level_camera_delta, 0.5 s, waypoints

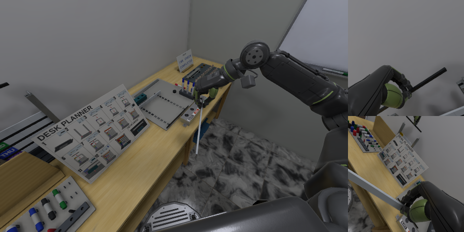R 112 334 361, 0 100 0, -97 0 23, 0, tips 15 41 124, 24 54 126, 6 54 125, -10 43 56, -22 42 51. L -712 273 328, -35 91 22, 79 41 -45, 0, tips 15 -41 123, 24 -53 125, 6 -54 125, -10 -43 56, -22 -42 51. Base. Head -11 48. Camera 652, 0 74 67, 100 0 0

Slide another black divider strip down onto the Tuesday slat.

R500500500500500500501t509549464i492470482m498476483r500499500l500500500 L500500500500500500500t508456470i492529483m497526482r500500500l500500500 B464547455 E500500
